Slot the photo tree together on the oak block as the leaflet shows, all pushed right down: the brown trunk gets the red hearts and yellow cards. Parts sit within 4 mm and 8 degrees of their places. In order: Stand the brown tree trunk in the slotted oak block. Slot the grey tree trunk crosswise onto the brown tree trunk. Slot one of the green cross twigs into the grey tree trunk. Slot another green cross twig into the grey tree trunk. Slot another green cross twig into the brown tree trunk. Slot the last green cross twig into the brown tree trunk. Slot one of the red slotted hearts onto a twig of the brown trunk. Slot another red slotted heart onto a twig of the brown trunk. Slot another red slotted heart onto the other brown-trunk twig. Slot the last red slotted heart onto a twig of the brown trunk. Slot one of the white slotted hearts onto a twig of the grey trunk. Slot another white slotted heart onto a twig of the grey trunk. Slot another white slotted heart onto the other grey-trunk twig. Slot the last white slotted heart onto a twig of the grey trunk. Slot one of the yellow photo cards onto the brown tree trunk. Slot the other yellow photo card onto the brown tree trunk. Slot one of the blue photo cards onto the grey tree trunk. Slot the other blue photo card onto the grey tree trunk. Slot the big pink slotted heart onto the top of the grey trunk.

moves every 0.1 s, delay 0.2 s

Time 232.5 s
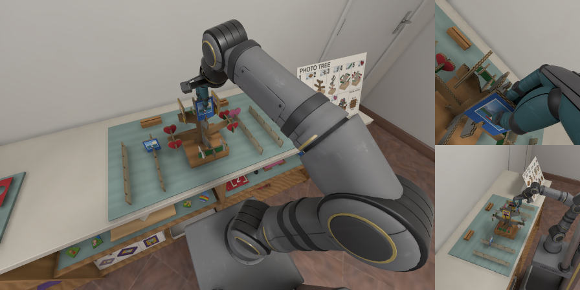C551 R490574347500600500462500592003t513532604i518546606m503548605e545551262 E477551

R501506500
R500507501
R500507501
R500507501
R500507501
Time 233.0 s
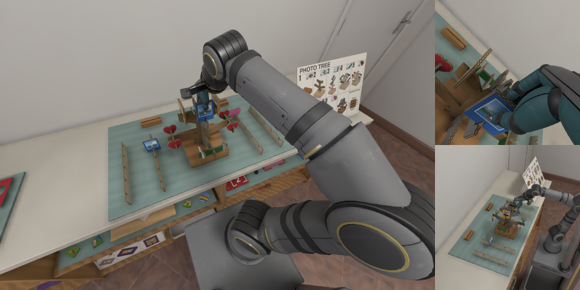C551 R490577346498600503465497594003t513532604i518546606m503548605e547552261 E477551

R500507501
R500507501
R500507501
R500507501
R500507501500501500500
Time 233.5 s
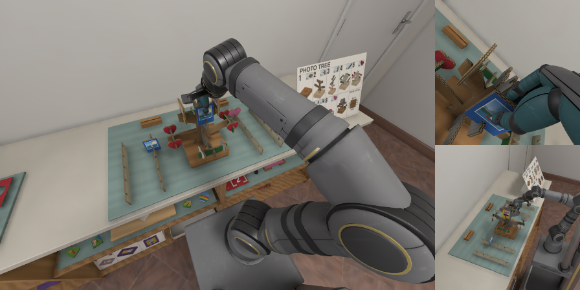C551 R490580346498600503465497594003t513532604i518546606m503548605e548552260 E477551

R500507501
R501505501
hold
R500501501
hold
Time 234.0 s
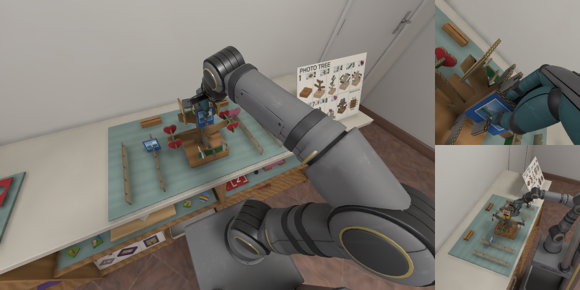C551 R490582346498600503466497594003t513532604i518546606m503548605e548552260 E477551

hold
R500500501t500505499
Rt500502500i500498500m500499500
Rt500500499i500501500m500501500
Rt500499500
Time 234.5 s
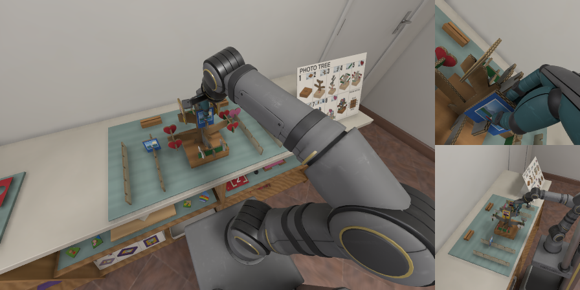C551 R490582346498600503466497594003t513531605i518546606m503548605e548552260 E477551

Rt500499500i500502500m500502500
Rt500498500i500502500m500503500
Rt500497500i500504500m500504500
Rt500495500i500507500m500505500
Ri500505500m500503500
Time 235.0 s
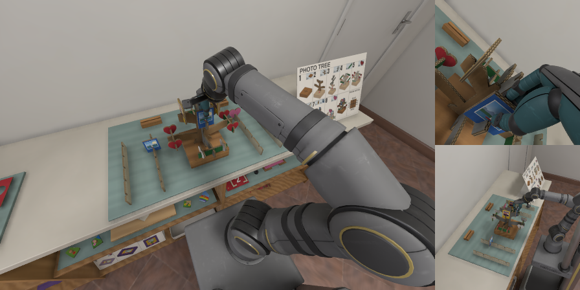C551 R490582346498600503466497594008t512529605i518549606m503551605e548552260 E477551

hold
hold
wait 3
R500492501
R500483501
R498469499
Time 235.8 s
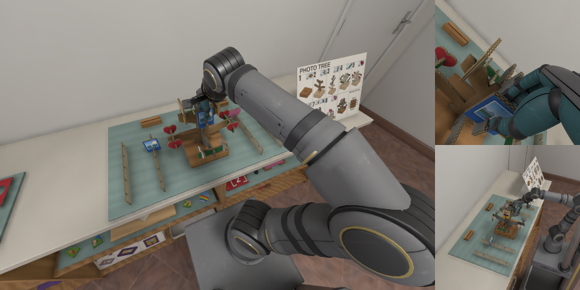C551 R490582346498600503466497594016t512525605i518554606m503554605e548552260 E477551

R494460496
R481459487499499500500
R468466478
R455479471499498499500
R447492469499498499500
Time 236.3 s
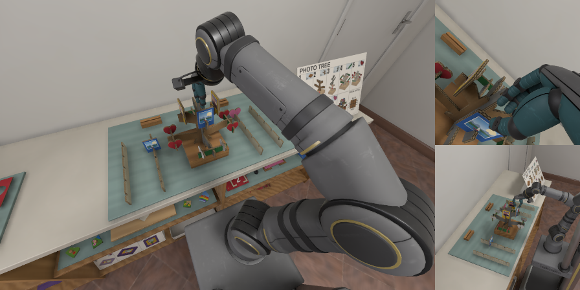C551 R483566341498600502466497594016t512525605i518554606m503554605e544550262 E477551

R444511476
R446527485499498500500
R450541497
R454547506
R457550516499499500500
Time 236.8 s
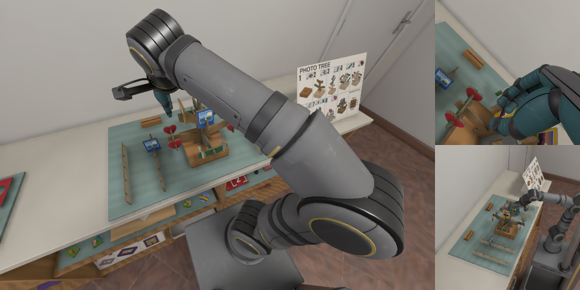C551 R462572333499600501463499593016t512525605i518554606m503554605e536548265 E477551

R460550523
R462550528499498500500
R463550530
R464550531
R465550531500499500500
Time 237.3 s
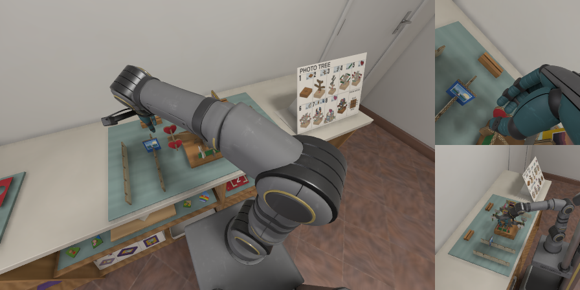C551 R443595343500600500462500592016t512525605i518554606m503554605e522546274 E477551

R469548528
R474544524
R483536516
R492528509
R498516504
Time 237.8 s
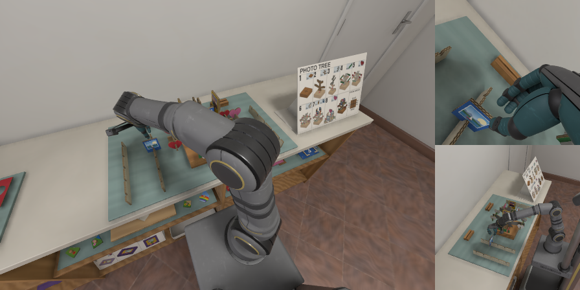C551 R432614353500600499461501592016t512525605i518554606m503554605e507550284 E477551

hold
hold
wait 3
R501504501
R501509502
R501516502
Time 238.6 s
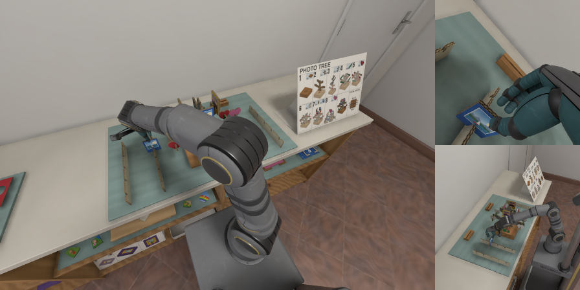C551 R431617353500600500461500592016t512525605i518554606m503554605e505550285 E477551

R501520501
R501519500
R501515500
R501509501
hold
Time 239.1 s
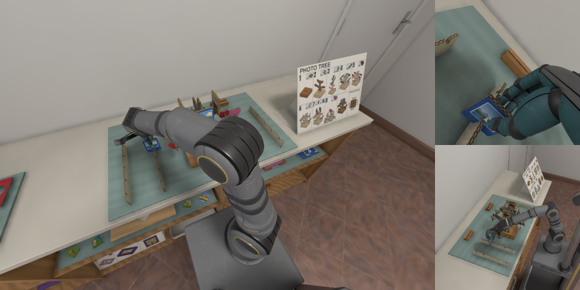C551 R432624354500600500461500592016t512525605i518554606m503554605e504551286 E477551

hold
Rt500504500i500495500m500497500
Rt500506500i500493500m500495500
Rt500506500i500493500m500495500
Rt500506500i500492500m500494500
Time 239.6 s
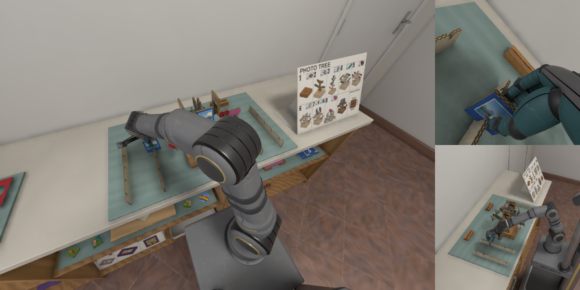C551 R432626354500600500461500592013t512526605i518552606m503553605e503551287 E477551

Rt500506500i500493499m500494500
Rt500501500i500496499m500494500
Rt501505498i500496498m500499499
Rt501508497i499495498
hold
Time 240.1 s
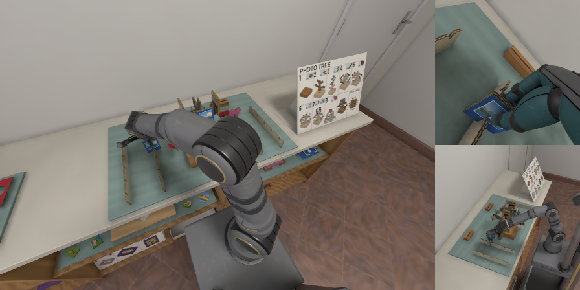C551 R432626354500600500461500592003t512529606i518545606m503546606e503551287 E477551

Rt501507498
Rm500498499
hold
hold
R500492500
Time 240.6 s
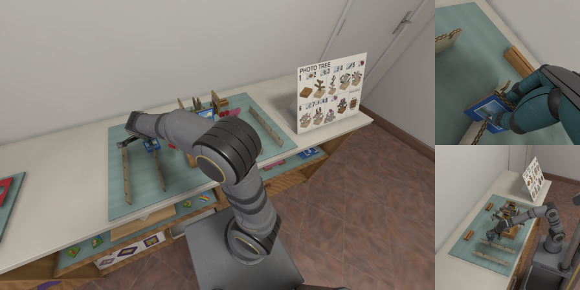C551 R432626354500600500461500592003t512531605i518545606m503547605e503551287 E477551

R501483500
R502472502
R504465504
R510459511
R516456517
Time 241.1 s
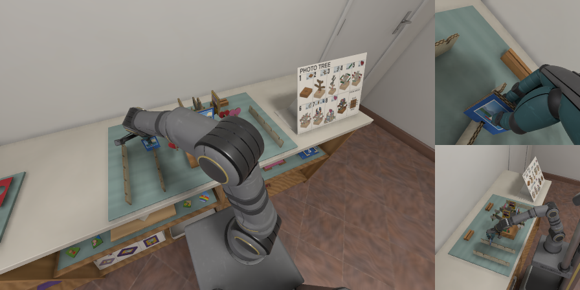C551 R432620354500600500461500592003t512531605i517545606m503547605e505550286 E477551

R524453524
R529452528
R533451529
R536451527
R539451523
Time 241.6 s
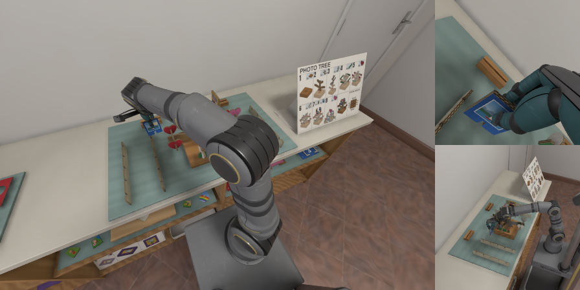C551 R440601362500600500461500592003t512531605i517545606m503547605e510549285 E477551

R541451519
R543452515
R545453513
R549458511
R551466510500500499500
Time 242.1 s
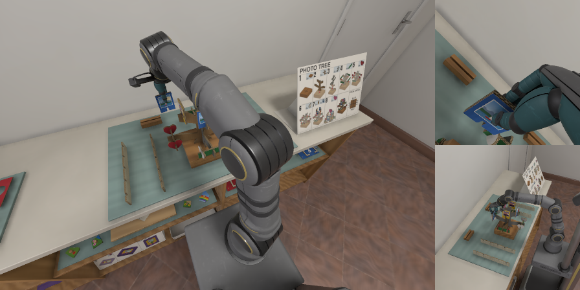C551 R457580371500600500461500592003t512531605i517545606m503547605e515548285 E477551

R548482508
R540496506
R526510504
R514515503
R505513502
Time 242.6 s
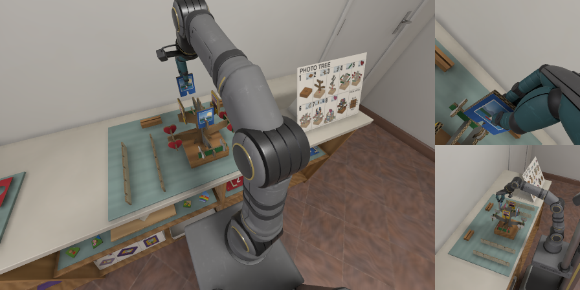C551 R476570374500600500461500592003t512531605i517545606m503547605e519547282 E477551

hold
hold
hold
R500500500
R501502500501504502500t500506498
R501504499501508504500
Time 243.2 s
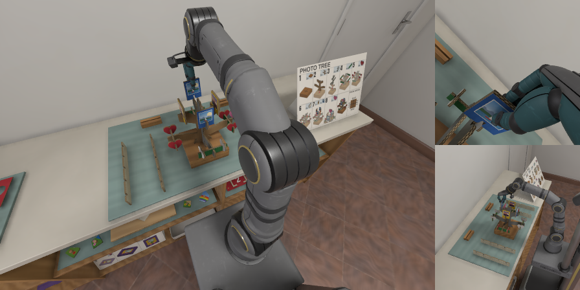C551 R478574374501600500461500592003t512531605i517545606m503547605e520547282 E477551

R501506499
R501507500501505502500
R501507500
R500507501
R500507500
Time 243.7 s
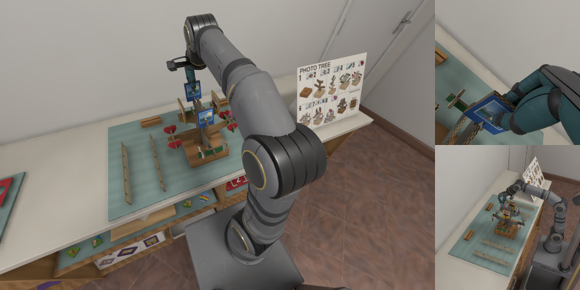C551 R479577374497600502468497595003t512531605i517545606m503547605e521547279 E477551

R500507501
R501507501
R501507501
R501507501
R500507500
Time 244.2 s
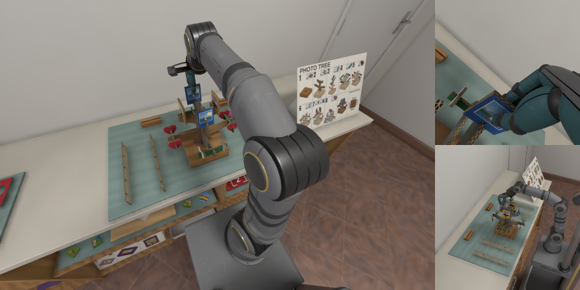C551 R479579374497600502468497595003t512531605i517545606m503547605e522547279 E477551

R500507500
R500507500
hold
R501503501
hold
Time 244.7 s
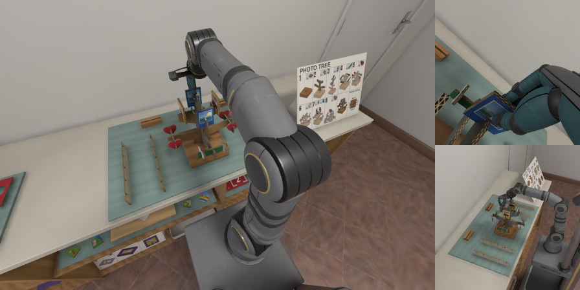C551 R478583374497600502468497595003t512531605i517545606m503547605e522547278 E477551

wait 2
R500501500
Ri500496498
Rt500503499i500498499m500499499
Rt500499500i500501500m500501500
hold
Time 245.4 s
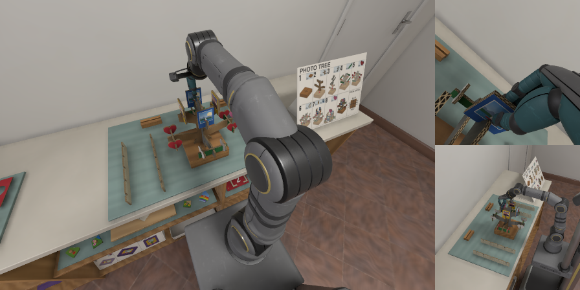C551 R479583374497600502468497595002t512531605i518545606m503547605e522547278 E477551

Rt500498500i500502500m500502500
R500500501t500498500i500502500m500503500
Rt500496500i500504500m500504500
Rt501495500i500508500m500505500
hold
Rt501498500i500504500
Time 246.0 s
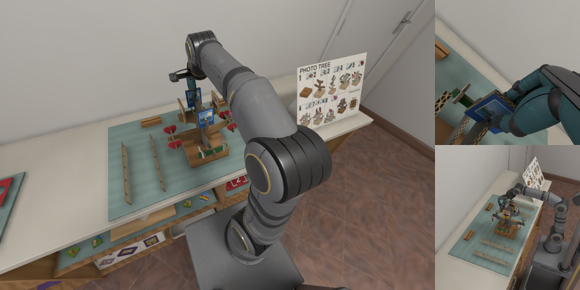C551 R478583374497600502468497595010t511527605i518549606m503551605e522547278 E477551

hold
hold
Rm501500500
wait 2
R501491501
R501482501
R502468502
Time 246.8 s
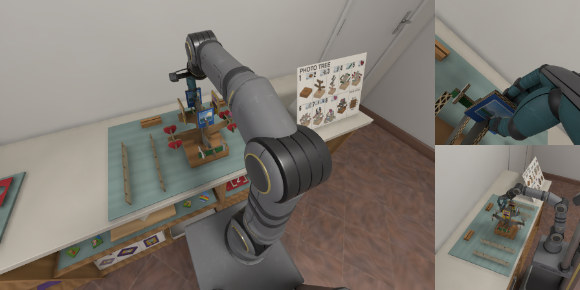C551 R478581374497600502468497595017t512524605i518554606m504554605e522547278 E477551

R504462505
R512468516
R521482528
R530503540499499499500
R534520546499498499500
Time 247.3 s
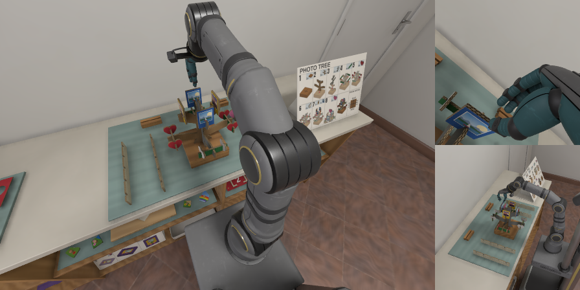C551 R482570378497600502468497595017t512524605i518554606m504554605e520547283 E477551

R536532549499497499500
R537538548500497499500
R538543543500497499500
R539547536e500511526
R539551527500498500500
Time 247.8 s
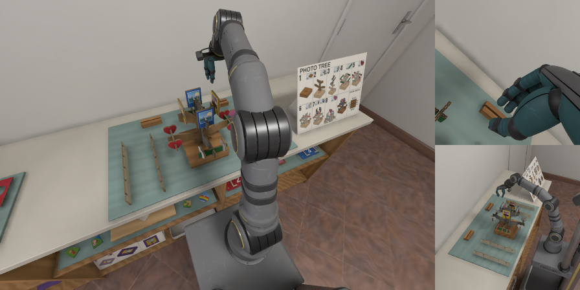C551 R497582397499600500465499594017t512524605i518554606m504554605e518552298 E477551

R539554520500498499500
R539556514500498499500
R539557511500498499500
R535555509
R529551507
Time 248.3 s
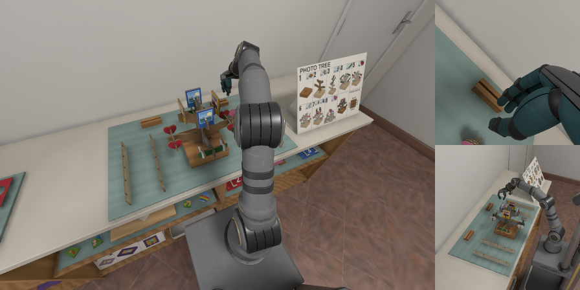C551 R514605406500600500462500592017t512524605i518554606m504554605e520555305 E477551

R519541504500499500500
R510530502
R503517501
R501508500
hold
